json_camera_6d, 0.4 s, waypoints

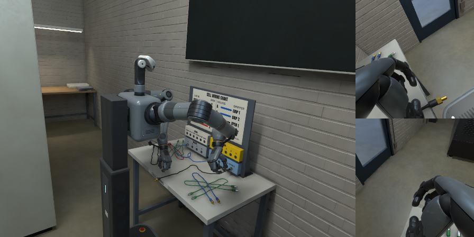R 235 285 1171, 39 92 -2, -78 31 -54, 8, tips 17 29 108, 25 63 109, 6 44 75, -13 40 67. L -105 345 1477, -21 96 21, -53 -29 79, 13, tips 17 -26 107, 26 -67 109, 6 -44 75, -13 -41 67. Base. Camera 807, 6 -96 -27
{"right": {"position": [0.235, 0.285, 1.171], "rotation": [0.492, -0.226, -0.841, -0.780, 0.314, -0.541], "gripper": 0.008, "thumb": [0.017, 0.029, 0.108], "index": [0.025, 0.063, 0.109], "middle": [0.006, 0.044, 0.075], "ring": [-0.013, 0.040, 0.067]}, "left": {"position": [-0.105, 0.345, 1.477], "rotation": [-0.819, -0.054, -0.571, -0.535, -0.286, 0.795], "gripper": 0.013, "thumb": [0.017, -0.026, 0.107], "index": [0.026, -0.067, 0.109], "middle": [0.006, -0.044, 0.075], "ring": [-0.013, -0.041, 0.067]}, "base": [0.000, 0.000, 0.000]}

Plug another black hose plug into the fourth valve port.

{"right": {"position": [0.235, 0.285, 1.171], "rotation": [0.492, -0.226, -0.840, -0.780, 0.314, -0.541], "gripper": 0.009, "thumb": [0.017, 0.028, 0.108], "index": [0.026, 0.063, 0.109], "middle": [0.006, 0.044, 0.074], "ring": [-0.013, 0.040, 0.067]}, "left": {"position": [-0.106, 0.361, 1.482], "rotation": [-0.818, -0.060, -0.572, -0.534, -0.287, 0.795], "gripper": 0.014, "thumb": [0.017, -0.026, 0.107], "index": [0.025, -0.067, 0.108], "middle": [0.006, -0.043, 0.074], "ring": [-0.013, -0.041, 0.067]}, "base": [0.000, 0.000, 0.000]}
